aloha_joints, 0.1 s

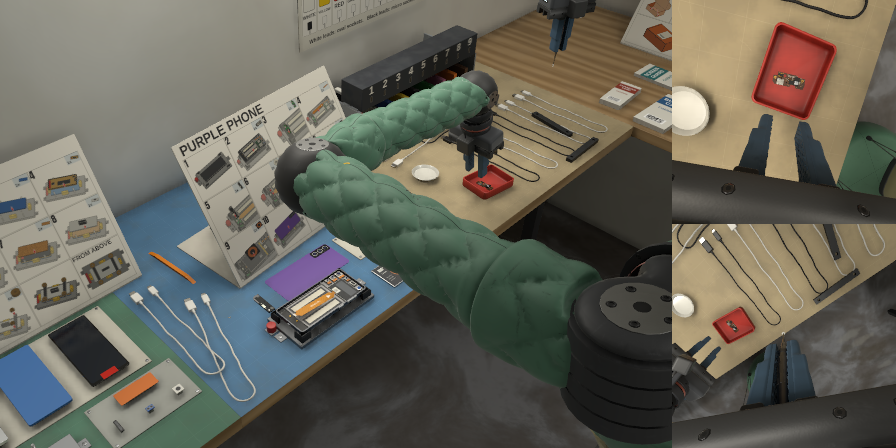R joints 124 71 -123 105 -80 87 49, 713 -528 304, 0 0 -100, -32 -95 0, 9. L joints 82 2 -96 84 83 -70 -3, 718 -313 76, 2 -21 -98, -100 -7 0, 24. Torso joints 736. Base. Camera -91 758 994, 59 -49 -64, -64 -77 0
[1.431, 0.033, -1.681, 1.463, 1.442, -1.225, -0.054, 0.22, 2.172, 1.234, -2.141, 1.828, -1.395, 1.522, 0.857, 0.08, 0.736, 0.000, 0.000, 0.000]

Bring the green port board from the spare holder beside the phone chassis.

[1.432, 0.131, -1.687, 1.544, 1.442, -1.218, -0.071, 0.22, 2.171, 1.235, -2.142, 1.828, -1.396, 1.521, 0.856, 0.00, 0.737, 0.000, 0.000, 0.000]
